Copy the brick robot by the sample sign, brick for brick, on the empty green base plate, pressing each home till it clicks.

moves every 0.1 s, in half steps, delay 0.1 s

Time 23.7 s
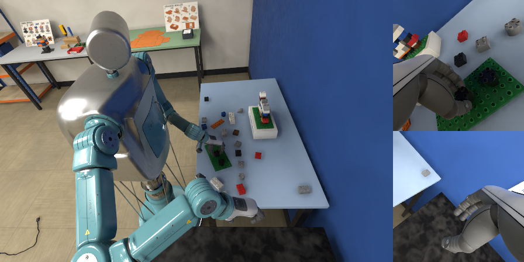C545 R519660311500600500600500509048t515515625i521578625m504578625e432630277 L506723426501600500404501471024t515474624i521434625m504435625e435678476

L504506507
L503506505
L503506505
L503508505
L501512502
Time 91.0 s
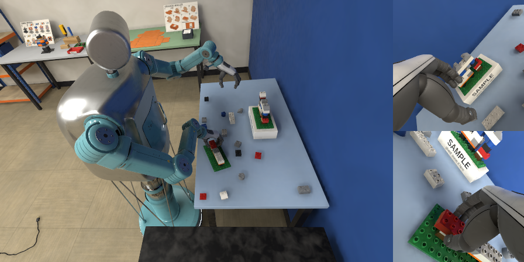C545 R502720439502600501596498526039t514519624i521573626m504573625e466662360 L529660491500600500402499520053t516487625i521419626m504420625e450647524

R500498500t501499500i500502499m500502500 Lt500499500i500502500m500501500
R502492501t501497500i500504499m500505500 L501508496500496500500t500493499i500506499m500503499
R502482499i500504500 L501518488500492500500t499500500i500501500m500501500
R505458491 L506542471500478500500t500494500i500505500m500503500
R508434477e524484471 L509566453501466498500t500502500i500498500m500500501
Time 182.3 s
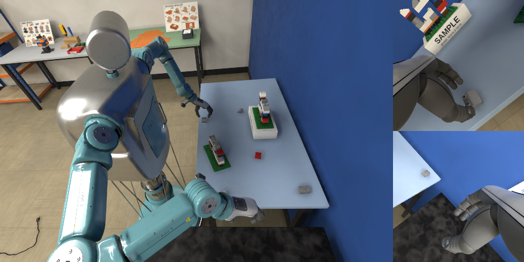C545 R519660311501600500600499509048t515516624i521578625m504578625e431614273 L490720503500600500400500509048t515485624i521422625m504421625e434617541

hold
hold
L496510499
L494520498
L496530499
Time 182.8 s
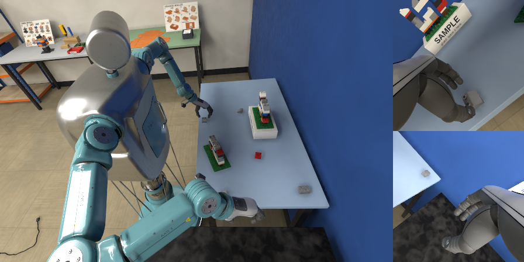C545 R519660311501600500600499509048t515516624i521578625m504578625e431614273 L490722503500600500400500509048t515485624i521422625m504421625e434619540

L499532502t500498500i500502500m500502500
L500526500t500496500m500501500
L500518500t500498500m500502500
L500510500t500496500i500505500m500505500
Lt500496500i500505500
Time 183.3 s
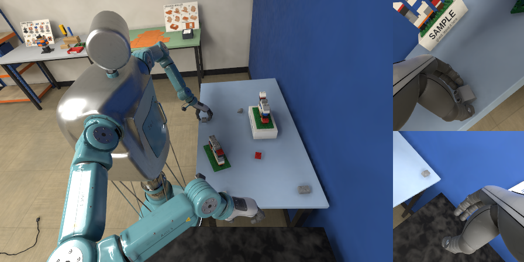C545 R519660311500600500600500509048t515516624i521578625m504578625e431614273 L490728503500600500400500509042t515482624i521424625m504424625e434624539

Li500505500m500505500
Lt500496500i500505500m500505500
Lt500497500i500505500m500505500
Lt500496500i500505500m500505500
Lt500496500i500505500m500505500
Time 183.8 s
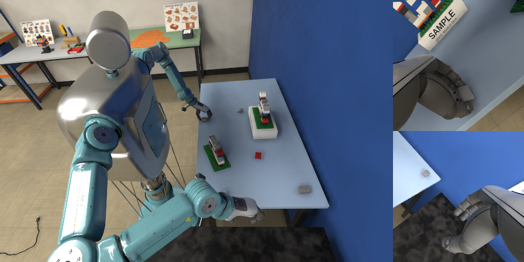C545 R519660311501600500600500509048t515516624i521578625m504578625e431614273 L490728503500600500400500509030t516477624i521432625m504432625e434624539

Lt500501500i500501500m500505500
Lt500491498i500506498m500502499
Lt501481495i499511497m500504498
Lt502472491i499516495m500506497
Li499515495m500507497
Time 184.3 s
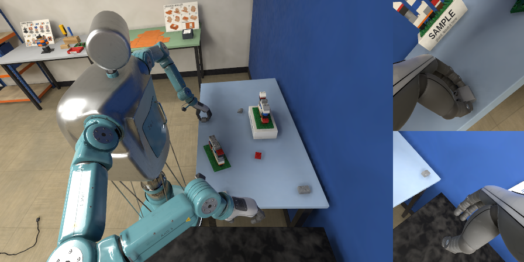C545 R519660311501600500600500509048t515516624i521578625m504578625e431614273 L490728503500600500400500509026t515475624i521434625m504433625e434624539

L502494501i499517494m500509497
L504482499500498500500t502475492
L522456494500496500500
L545434485500494500500
L572416470500492500500
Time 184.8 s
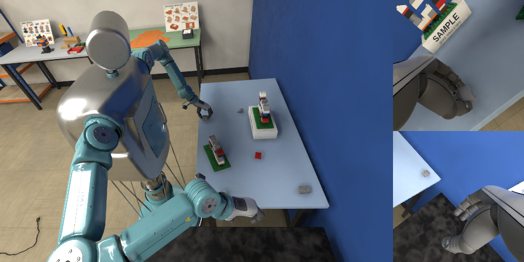C545 R519660311501600500600499509048t515516624i521578625m504578625e431614273 L495720501500600500400500506026t515475624i520434625m503434625e435619540

L586410457500488500500
L585406440500488500500
L575406431500488500500
L559406419500486500500e553532479
L547410411500486500500
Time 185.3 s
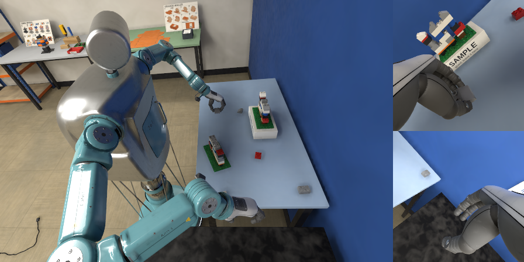C545 R519660311500600500600500509048t515516624i521578625m504578625e431614273 L514695486500600500400500495026t515475624i520434625m503434625e444623537

L531428401500486500500
L517452393500486500500
L501476382500486500500
L489494373500486500500
L471518362500484500500e572586381
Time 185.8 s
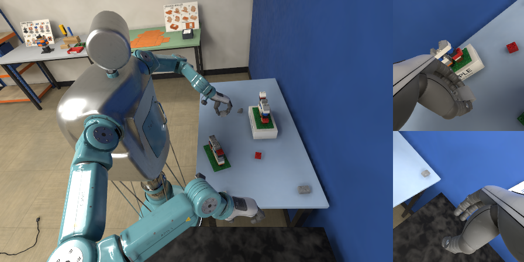C545 R519660311500600500600500509048t515516624i521578625m504578625e431614273 L518684456500600499402500482026t515475624i520434625m503434625e464642520

L458538356502484501500e557584366
L451554362502488499500e532578366
L448560378500490500500e510566378
L461546415
L477528454500498500500
